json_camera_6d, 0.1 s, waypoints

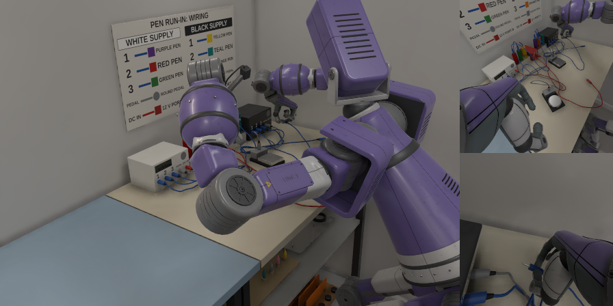R 223 -116 1742, 4 91 42, 93 -19 31, 0, tips 17 36 105, 20 55 107, 7 45 62, -10 43 55. L 20 -18 1057, 47 84 27, 33 12 -94, 15, tips 17 -26 107, 17 -68 108, 6 -44 74, -10 -40 66. Base. Camera 1456, -5 -92 -40
{"right": {"position": [0.223, -0.116, 1.742], "rotation": [-0.356, -0.377, 0.855, 0.934, -0.185, 0.307], "gripper": 0.000, "thumb": [0.017, 0.036, 0.105], "index": [0.020, 0.055, 0.107], "middle": [0.007, 0.045, 0.062], "ring": [-0.010, 0.043, 0.055]}, "left": {"position": [0.020, -0.018, 1.057], "rotation": [0.820, -0.528, 0.220, 0.330, 0.121, -0.936], "gripper": 0.015, "thumb": [0.017, -0.026, 0.107], "index": [0.017, -0.068, 0.108], "middle": [0.006, -0.044, 0.074], "ring": [-0.010, -0.040, 0.066]}, "base": [0.000, 0.000, 0.000]}

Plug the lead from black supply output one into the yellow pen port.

{"right": {"position": [0.210, -0.118, 1.722], "rotation": [-0.535, -0.269, 0.801, 0.842, -0.250, 0.478], "gripper": 0.000, "thumb": [0.020, 0.051, 0.097], "index": [0.022, 0.040, 0.097], "middle": [0.007, 0.044, 0.063], "ring": [-0.010, 0.043, 0.055]}, "left": {"position": [0.020, -0.017, 1.057], "rotation": [0.820, -0.528, 0.221, 0.330, 0.121, -0.936], "gripper": 0.014, "thumb": [0.017, -0.025, 0.107], "index": [0.017, -0.068, 0.108], "middle": [0.006, -0.044, 0.074], "ring": [-0.010, -0.040, 0.066]}, "base": [0.000, 0.000, 0.000]}
